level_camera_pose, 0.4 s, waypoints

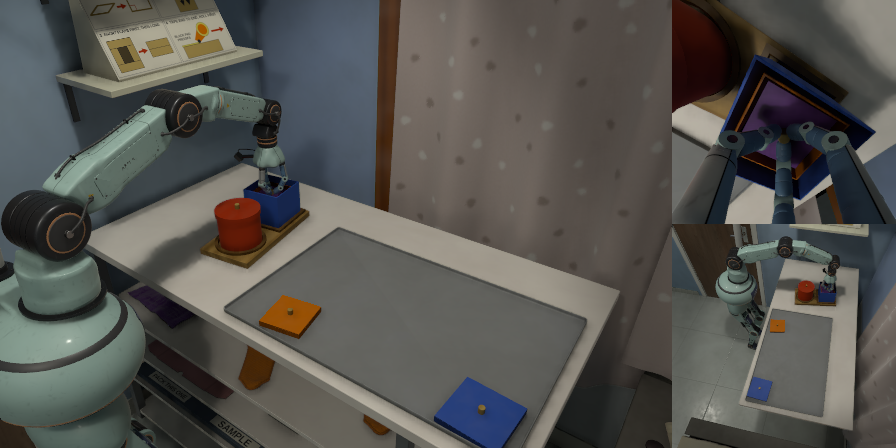R -212 748 1488, 0 100 0, 46 0 89, 8, tips 0 -12 146, 10 6 146, -10 6 146. Base. Camera 862, -1 51 86, 100 2 0
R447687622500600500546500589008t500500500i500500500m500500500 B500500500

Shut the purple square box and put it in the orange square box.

R447687622500600500546500589000t500512494i485492491m515492491
